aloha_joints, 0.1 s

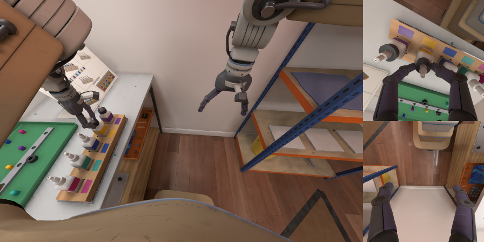R joints 121 5 -102 84 -84 31 77, 397 -100 1067, 0 0 -100, 0 100 0, 126, tips 0 -74 146, 0 74 147. L joints 115 -15 113 108 68 17 -152, 363 415 969, 0 0 -100, -87 -49 0, 28, tips 0 22 145, 0 -23 146. Torso joints 515. Base. Camera 96 9 1377, 61 7 -79, 11 -99 0
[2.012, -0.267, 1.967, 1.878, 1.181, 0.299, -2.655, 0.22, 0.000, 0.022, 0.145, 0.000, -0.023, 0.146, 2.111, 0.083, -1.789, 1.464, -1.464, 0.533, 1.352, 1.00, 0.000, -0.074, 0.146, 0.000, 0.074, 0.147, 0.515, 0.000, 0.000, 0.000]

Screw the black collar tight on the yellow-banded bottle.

[2.016, -0.266, 1.973, 1.882, 1.174, 0.301, -2.648, 0.27, 0.000, 0.026, 0.145, 0.000, -0.026, 0.146, 2.112, 0.083, -1.789, 1.463, -1.464, 0.534, 1.351, 1.00, 0.000, -0.074, 0.146, 0.000, 0.074, 0.147, 0.514, 0.000, 0.000, 0.000]
